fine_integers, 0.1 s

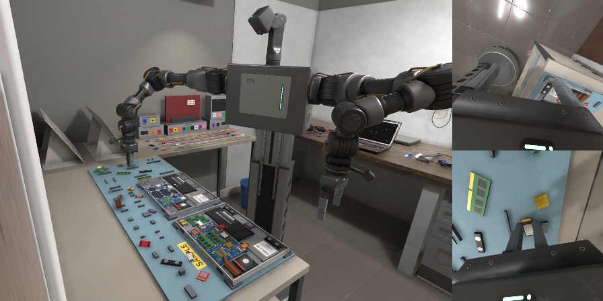R 237 -692 29, 1 0 -100, -28 -96 0, 21. L 398 338 159, 0 0 -100, 97 -26 0, 110. Base. Camera 1182 363 570, -85 -42 -32, -46 89 5
23657,-69238,2918,31064,-4508,85,2062,39762,33765,15931,24896,19106,13,11000,0,0,0

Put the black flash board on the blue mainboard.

23904,-68532,5497,31169,-4107,-32,1075,39747,33807,15925,24893,19104,14,11000,0,-1,2
